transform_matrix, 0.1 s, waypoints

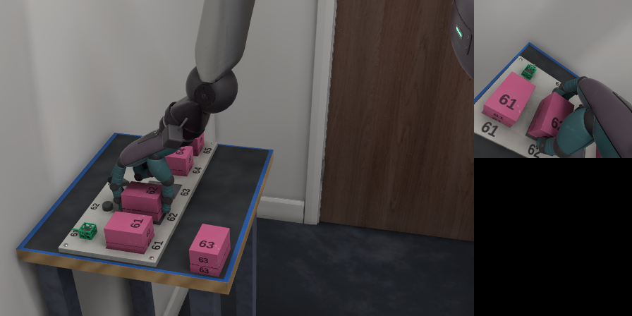R 591 79 23, 0 9 -100, 100 1 0, 56, tips 15 11 125, 24 82 125, 6 82 125, -10 42 56, -22 42 51. Base. Camera 260 761 572, 21 -82 -53, -97 -24 -1
matrix: -0.007 1.000 0.003 0.591 0.996 0.007 0.087 0.079 0.087 0.003 -0.996 0.023; gripper: 0.056; thumb: 0.015 0.011 0.125; index: 0.024 0.082 0.125; middle: 0.006 0.082 0.125; ring: -0.010 0.042 0.056; little: -0.022 0.042 0.051
base: 0.000 0.000 0.000

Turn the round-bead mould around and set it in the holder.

matrix: -0.003 1.000 0.001 0.590 0.996 0.003 0.088 0.078 0.088 0.002 -0.996 0.017; gripper: 0.041; thumb: 0.016 0.024 0.123; index: 0.023 0.075 0.125; middle: 0.006 0.076 0.124; little: -0.021 0.041 0.052
